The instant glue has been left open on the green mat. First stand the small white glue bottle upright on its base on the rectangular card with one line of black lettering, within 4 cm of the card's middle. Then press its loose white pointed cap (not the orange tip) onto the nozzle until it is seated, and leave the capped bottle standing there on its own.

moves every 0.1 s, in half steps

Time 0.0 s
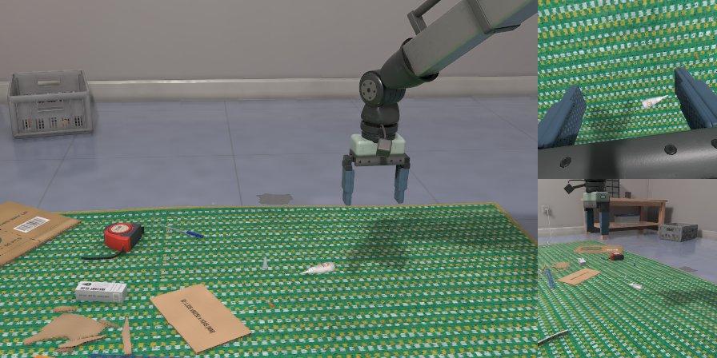C522 R559626543500600500401500485094e571552528

R500500500500500500460
R499504504500496500460
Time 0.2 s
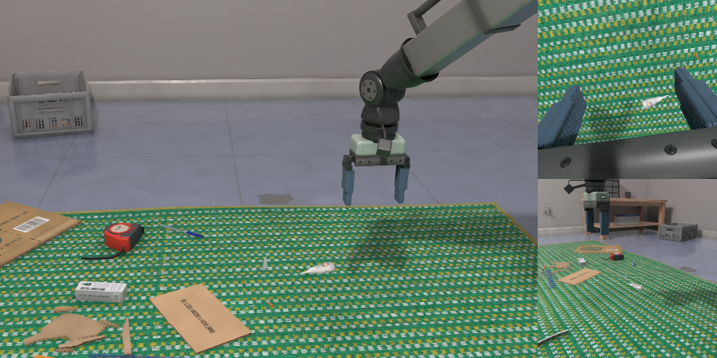C522 R559626543500600500401500485094e571552528

R497510510498490499460
R493520520498480496500
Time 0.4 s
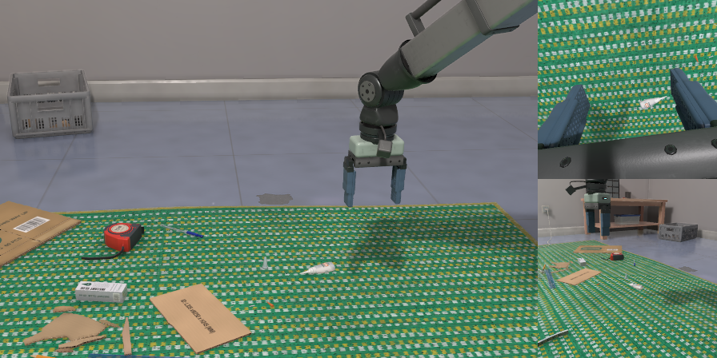C522 R558627544501600499402501480081e570553529

R491530529497472495464
R489536535496466492500
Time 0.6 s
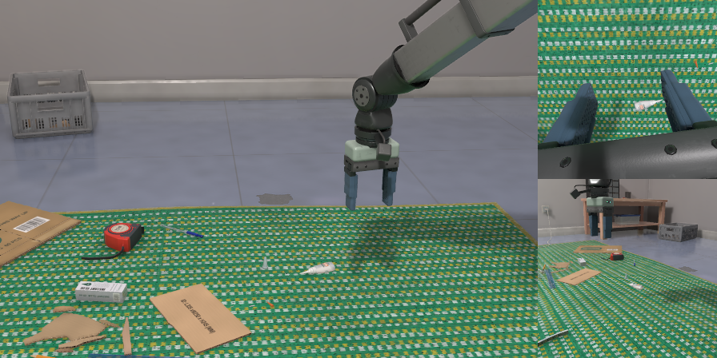C522 R557631547503600498405502469063e568556532

R489538538496462492500
R487536537496462492500
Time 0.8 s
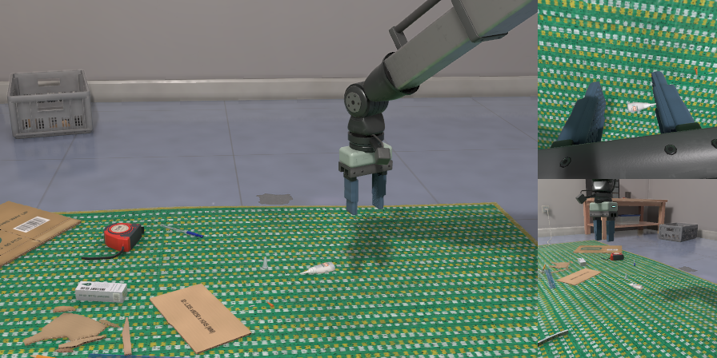C522 R556634551506600498410505456050e565560536

R489538538495462493500
R489538538495462493500
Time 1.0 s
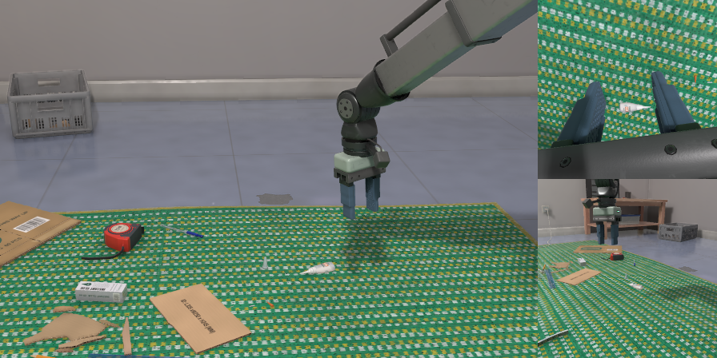C522 R555638555509600497417506444050e562564541

R489536538496464492500
R489536538498464493500
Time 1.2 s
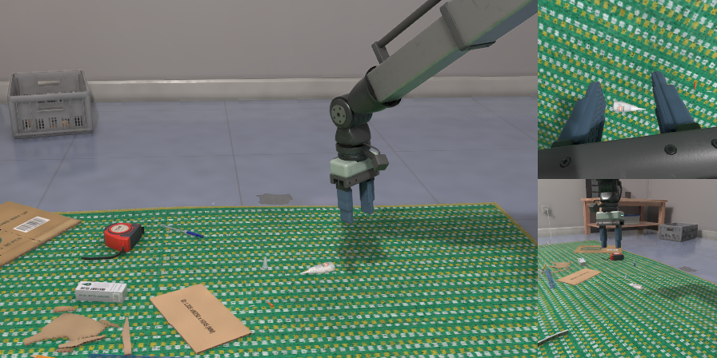C522 R554642559513599497426508434050e559568545

R488538539498462493500
R489538538495462493500
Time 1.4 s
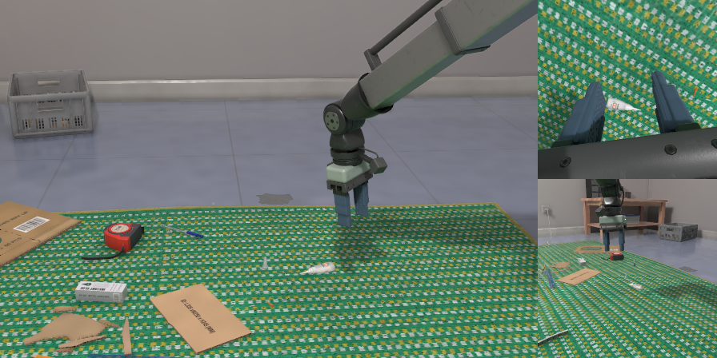C522 R552646563515599498436508424050e556573548

R488538539495462493500
R488538539496462492500
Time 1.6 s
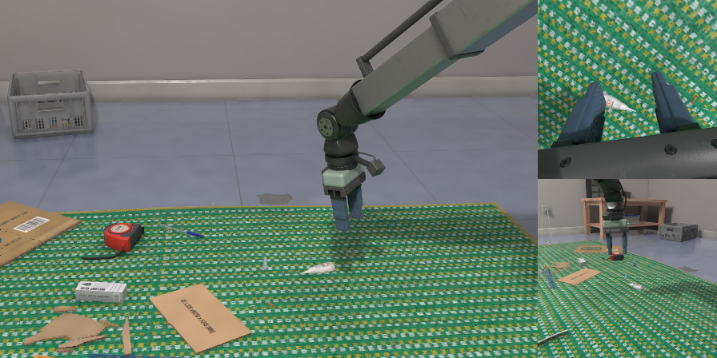C522 R551650567518598498447508416050e554577552

R488538539496462492500
R488538539496462492500
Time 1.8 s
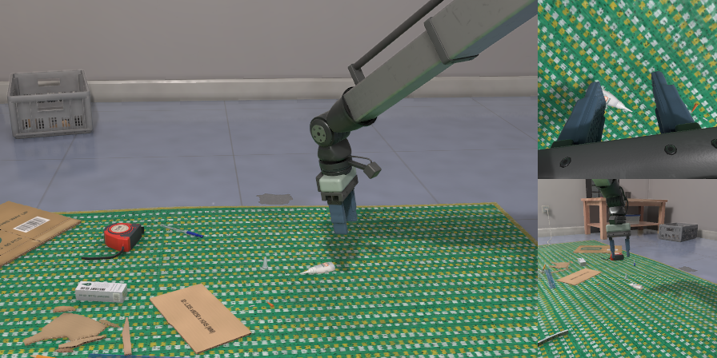C522 R550653571520598499456509410050e550581556

R489536538498464493500
R489536538497464495500
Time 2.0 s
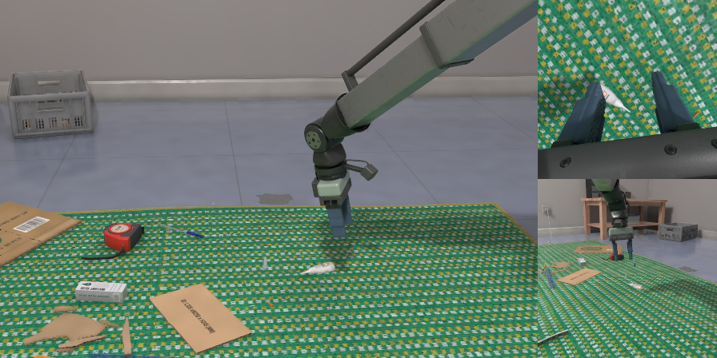C522 R549658576523597502472508404050e548585559

R488538539495462493500
R488538539496462492500
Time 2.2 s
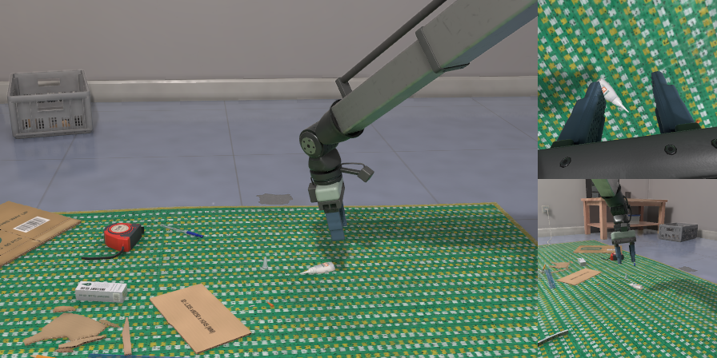C522 R547662580525597503486507401050e546589562

R488538539496462492500
R489538541496462492500
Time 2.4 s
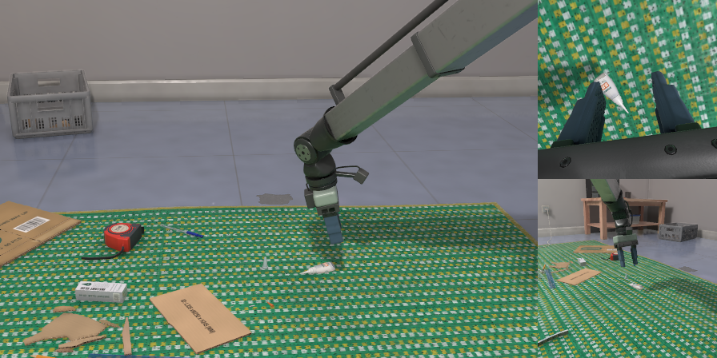C522 R546666584527596506500506400050e543594565

R488536539496464492500
R488538539497464495500
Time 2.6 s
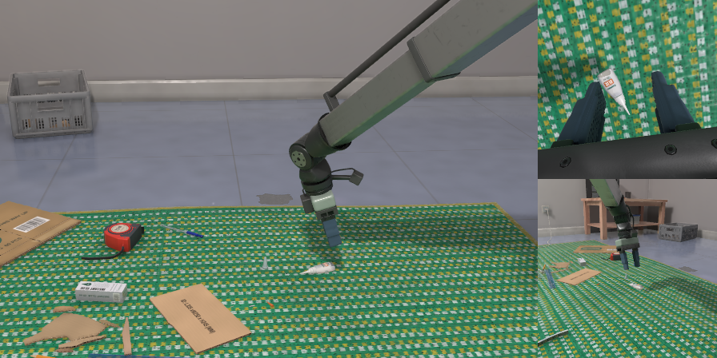C522 R545670588529595508513504401050e540598568

R488538539497464495500
R488544539496464492500
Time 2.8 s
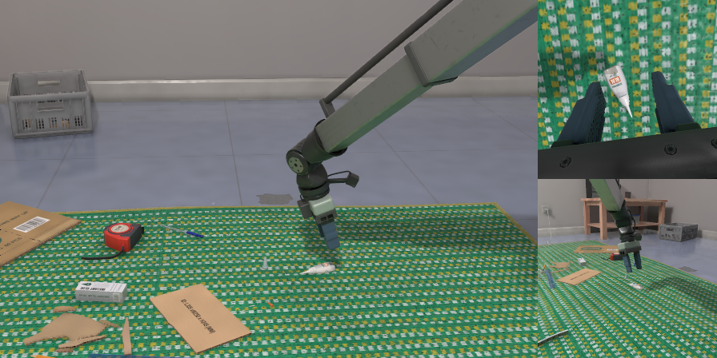C522 R544674592530595511526502403050e539602570

R486554538496464492500
R490558528498472496500
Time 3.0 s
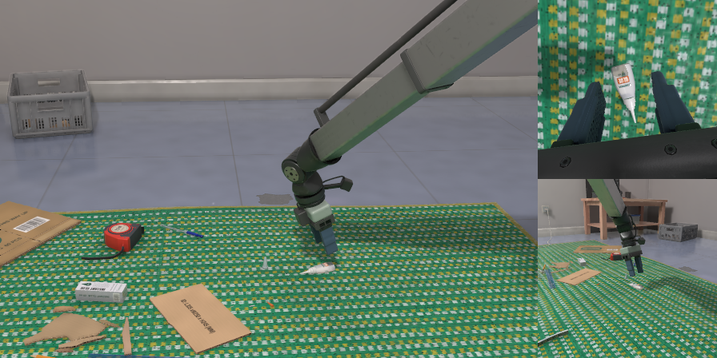C522 R542680596531594513538500408050e536608573

R496550515498486499500
R499534504
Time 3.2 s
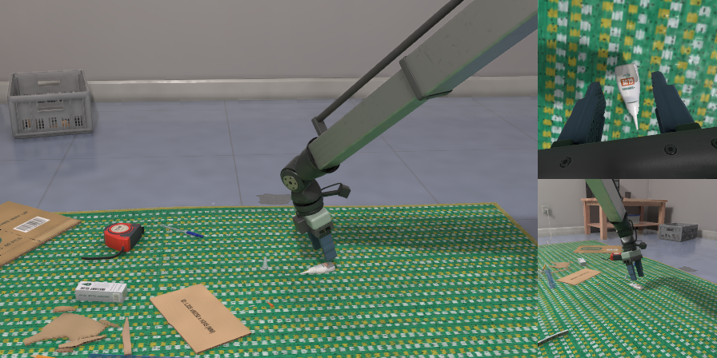C522 R542684597531594514541500409050e536613574

R499516502500500500500
R500502500
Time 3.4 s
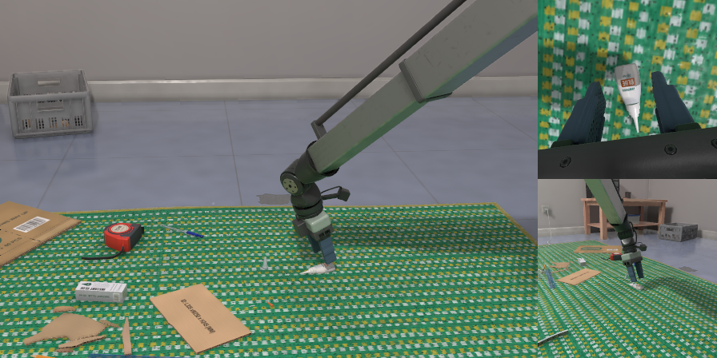C522 R542686597531594514542500409050e536615575

hold
hold
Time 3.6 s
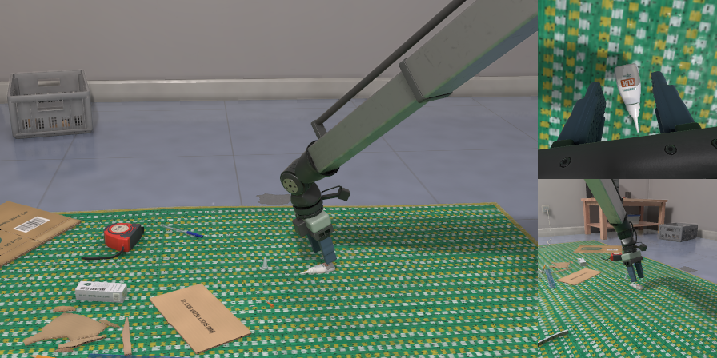C522 R542686597531594514541500409050e536615574

R502508501
R503518503500498500500
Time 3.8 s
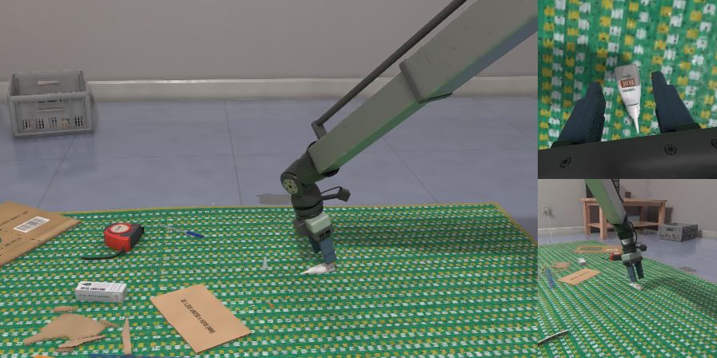C522 R542687597531594514541500409050e536615575

R504528501
R506534502
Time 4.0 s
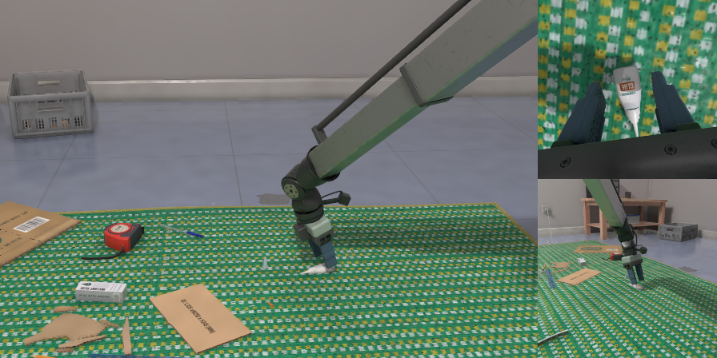C522 R543690597531594514542500409050e536618575

R505536504
R505530504500498500500
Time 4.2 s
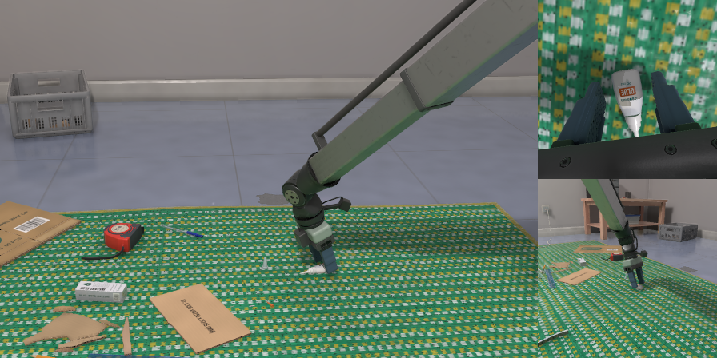C522 R543694598531594514542500409050e537622575

R503520503
hold
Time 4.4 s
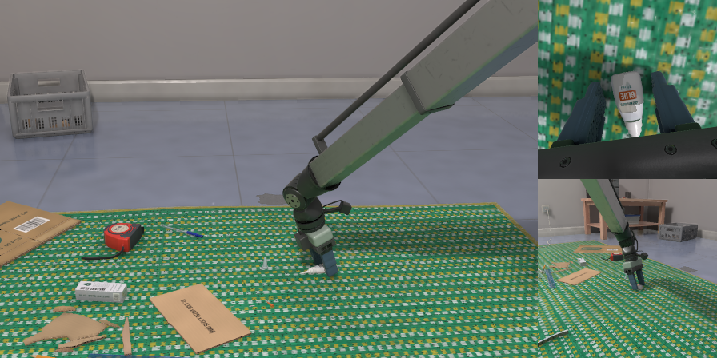C522 R544695598531594514543500410050e537624575

hold
R501500498500500500477
hold
R500500500
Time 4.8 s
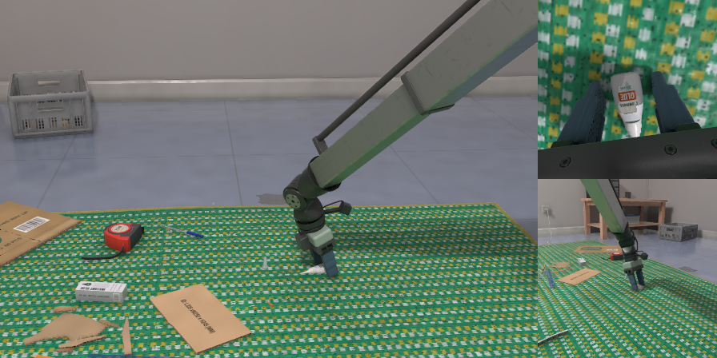C522 R544695598531594514543500410050e537624575

hold
hold
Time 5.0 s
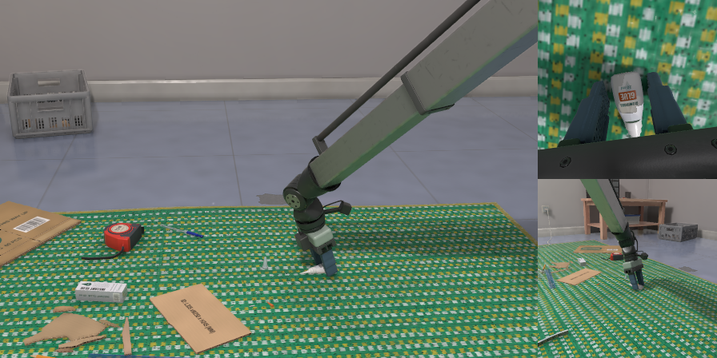C522 R544695598531594514543500410037e537624575

hold
hold
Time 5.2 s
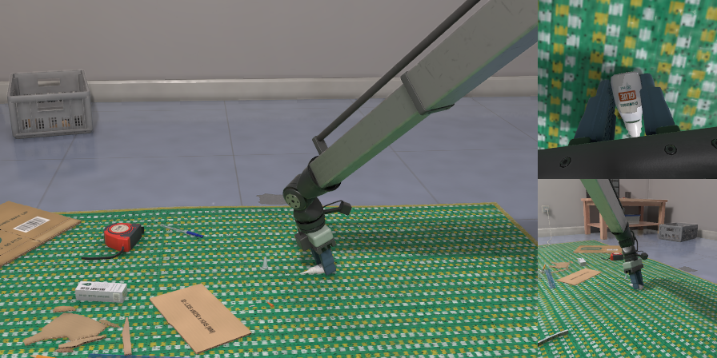C522 R544695598531594514543500410029e537624575

hold
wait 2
R502482501
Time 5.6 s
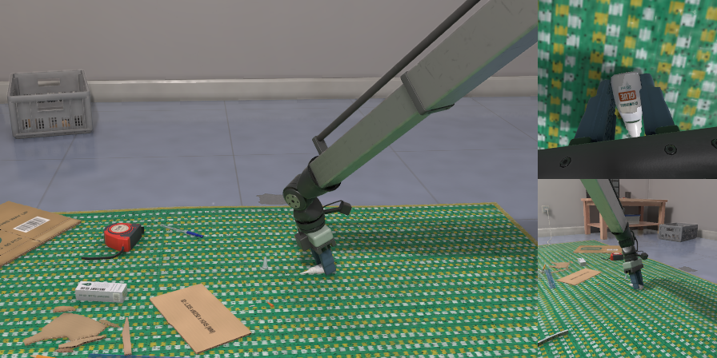C522 R544695598531594514543500410029e537624575

R508466506
R532456521500498500500
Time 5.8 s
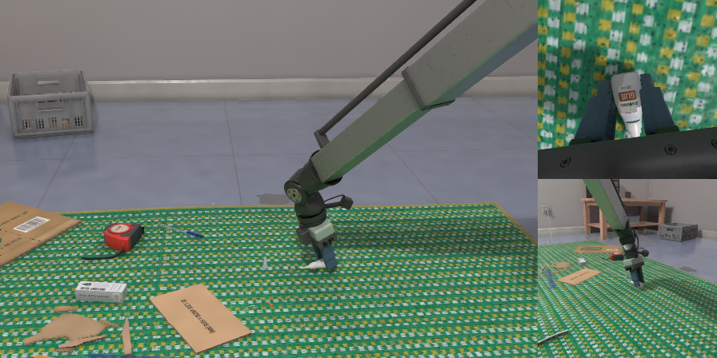C522 R545691599531594514543500410029e538621576

R556462539500494500500
R572476551502492501500
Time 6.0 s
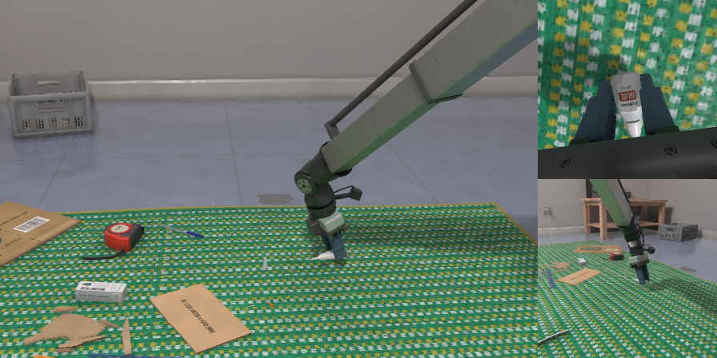C522 R552687604530594515545500411029e543617579

R582490558502492501500
R587498561501492498500
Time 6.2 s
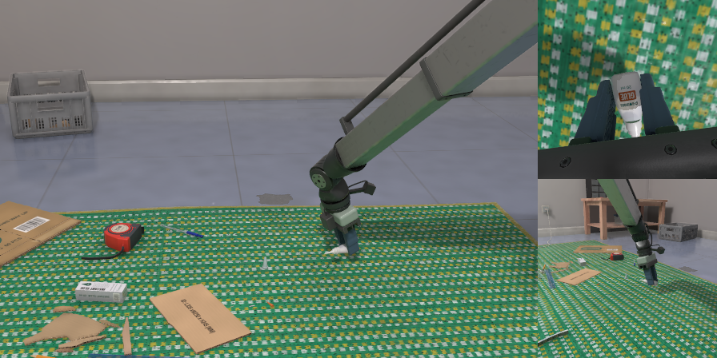C522 R561686610529594517548500412029e551616583

R587500561501490498500
R586500559500490500500
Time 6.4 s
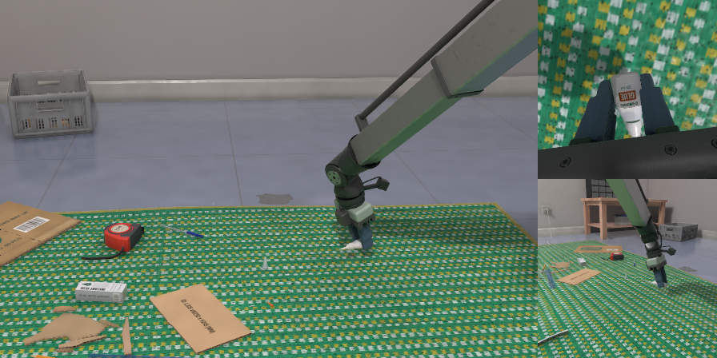C522 R570687616529594518551500414029e560616588

R585500561500492500500
R586500562500492500500
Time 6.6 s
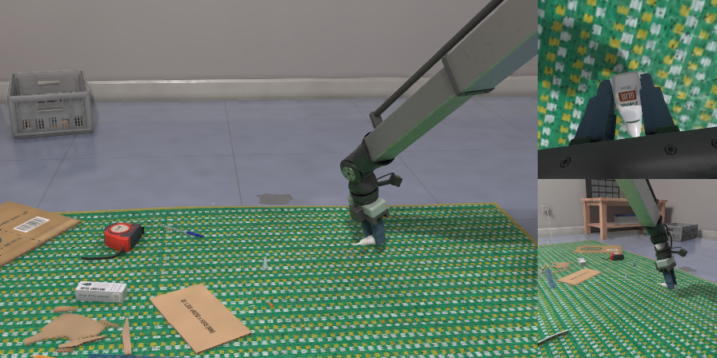C522 R579687622528594518553500415029e568616594

R583504557501492498500
R574518549501492498500
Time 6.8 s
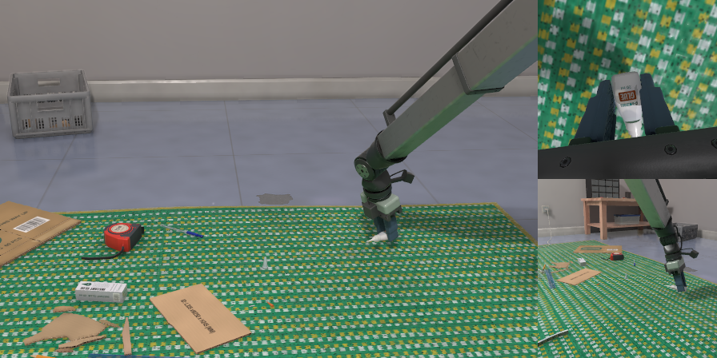C522 R587687628528594519556500417029e576616599

R560534540500494500500
R536542525500496500500
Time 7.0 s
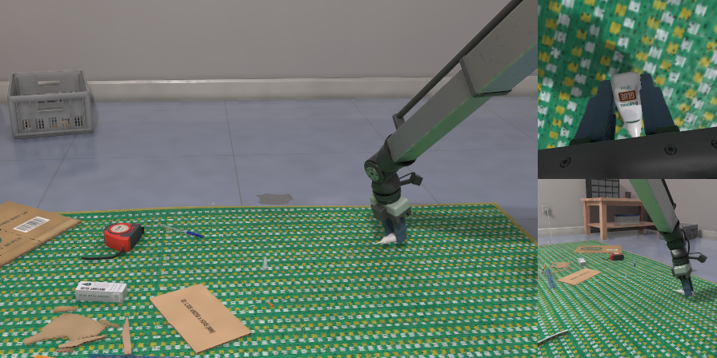C522 R593691632527594520558500418029e583619603

R515538513500498500513
R500522503
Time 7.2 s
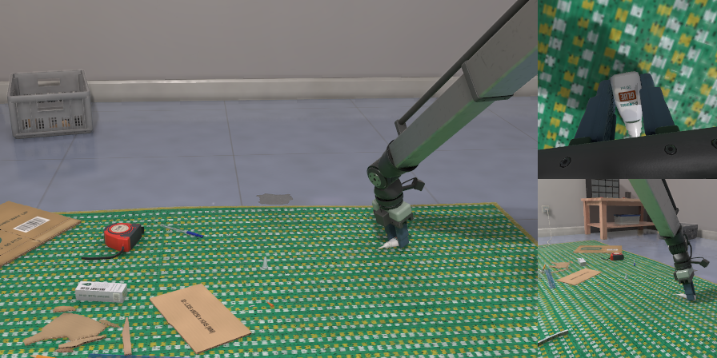C522 R594695633527594520558500419029e584623604

hold
R500500497
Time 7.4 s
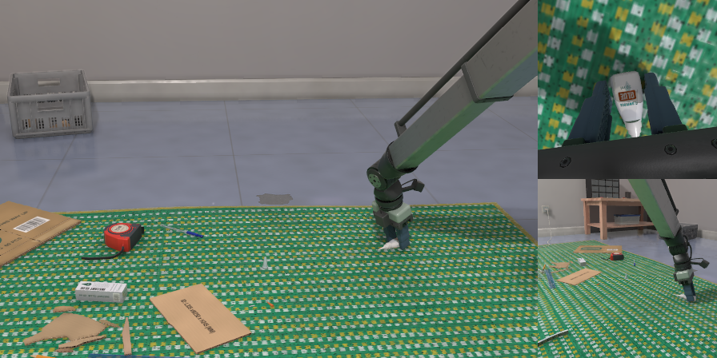C522 R594695633527594520558500419041e584624604

hold
R500500500
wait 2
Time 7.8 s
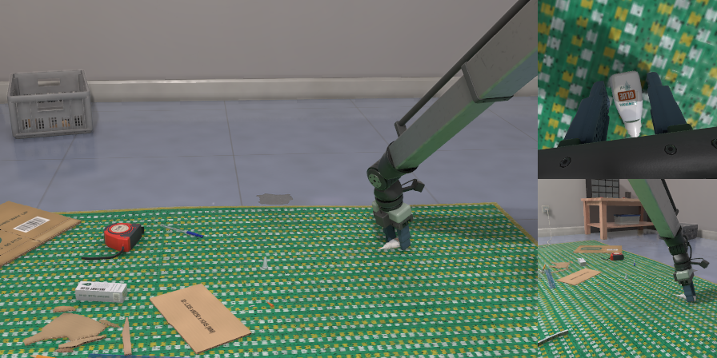C522 R594695633527594520558500419042e584624604

hold
R495496496505500494500
R489494491508500488500
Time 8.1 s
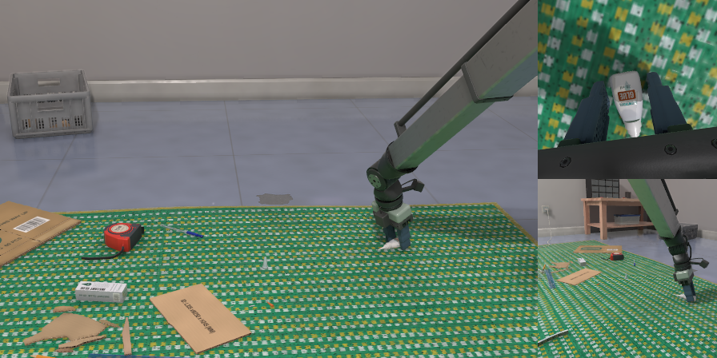C522 R593695633529593521558500419042e583624603

R480490486513500482500
R476490482518502476500
